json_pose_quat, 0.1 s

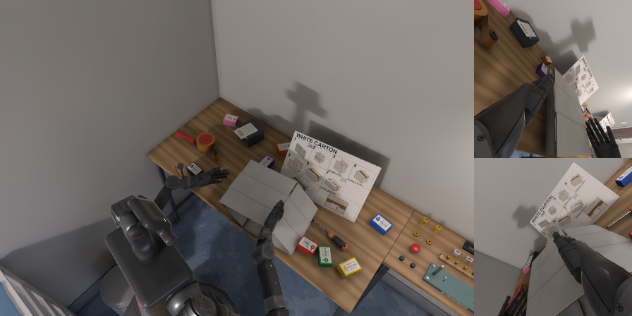R 480 30 989, 16 98 -10, 97 -17 -16, 28, tips 55 104 75, 27 140 101, 4 154 102, -20 149 90, -31 121 87. L 430 257 951, 40 -92 -2, -87 -39 29, 27, tips 55 -104 74, 26 -141 100, 5 -150 106, -18 -145 97, -39 -122 85. Base. Camera -23 -523 2273, 36 51 -78, 79 -61 -3
{"right": {"position": [0.480, 0.030, 0.989], "rotation": [0.474, -0.601, -0.433, -0.475], "gripper": 0.028, "thumb": [0.055, 0.104, 0.075], "index": [0.027, 0.140, 0.101], "middle": [0.004, 0.154, 0.102], "ring": [-0.020, 0.149, 0.090], "little": [-0.031, 0.121, 0.087]}, "left": {"position": [0.430, 0.257, 0.951], "rotation": [0.465, 0.648, -0.298, 0.524], "gripper": 0.027, "thumb": [0.055, -0.104, 0.074], "index": [0.026, -0.141, 0.100], "middle": [0.005, -0.150, 0.106], "ring": [-0.018, -0.145, 0.097], "little": [-0.039, -0.122, 0.085]}, "base": [0.000, 0.000, 0.000]}

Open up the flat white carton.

{"right": {"position": [0.475, 0.029, 0.954], "rotation": [0.453, -0.521, -0.470, -0.550], "thumb": [0.056, 0.104, 0.074], "index": [0.027, 0.143, 0.097], "middle": [0.004, 0.153, 0.103], "ring": [-0.018, 0.146, 0.096], "little": [-0.043, 0.123, 0.085]}, "left": {"position": [0.428, 0.241, 0.941], "rotation": [0.369, 0.596, -0.354, 0.619], "index": [0.027, -0.141, 0.100], "middle": [0.005, -0.153, 0.103], "little": [-0.039, -0.123, 0.085]}}
